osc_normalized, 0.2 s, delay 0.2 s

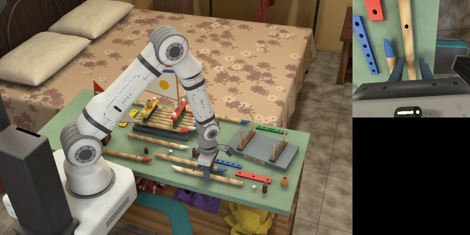R 398 -268 21, 0 0 -100, -99 -13 0, 37. Camera -648 -779 1154, 69 42 -59, 48 -87 -6

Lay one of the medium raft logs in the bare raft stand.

[0.001, 0.000, -0.003, 0.000, 0.000, 0.000, 0.33]
